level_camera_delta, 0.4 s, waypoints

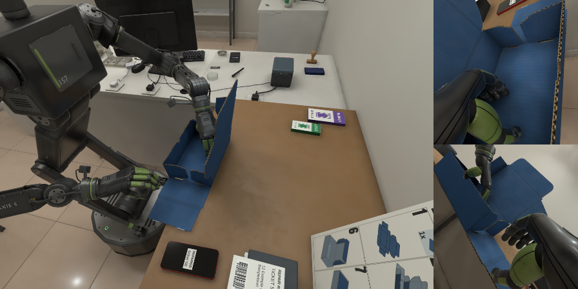R -239 557 361, 66 75 2, 69 -61 39, 48, tips 15 15 124, 21 79 125, 4 79 125, -13 79 121, -27 81 109. L -74 592 560, -3 100 -1, -34 0 94, 55, tips 15 -11 124, 21 -80 125, 4 -81 124, -13 -83 122, -27 -85 109. Base. Camera 609, -4 72 69, 100 6 0

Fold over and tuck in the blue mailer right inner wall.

R486525495484483483511t500494500i500505500m500505500r500506500l500506500 L497515504503500502499t500499500i500499500m500499501r500500500l500500500 B500500500
